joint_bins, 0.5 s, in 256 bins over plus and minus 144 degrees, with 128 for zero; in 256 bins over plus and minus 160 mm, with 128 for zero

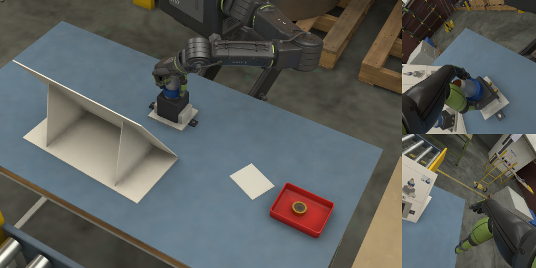R joints 120 28 -78 65 -99 95 -144, 581 -179 1192, 0 0 -100, 100 0 0, 96, tips 15 -12 123, 21 106 124, 4 106 125, -13 107 122, -28 104 102. L joints 120 70 -108 109 130 -71 -49, 393 241 975, 0 0 -100, -11 99 0, 51, tips 16 -13 124, 24 -80 125, 6 -78 125, -10 -42 56, -22 -42 51. Torso joints 318. Base. Camera 1202 1122 2069, -50 -46 -73, -70 71 2

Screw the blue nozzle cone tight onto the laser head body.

128 128 128 128 128 128 128 255 128 128 128 128 128 128 128 128 128 128 128 128 128 128 128 121 112 132 114 135 102 85 97 127 128 129 128 128 128 128 128 128 128 128 128 128 128 128 128 128 128 128
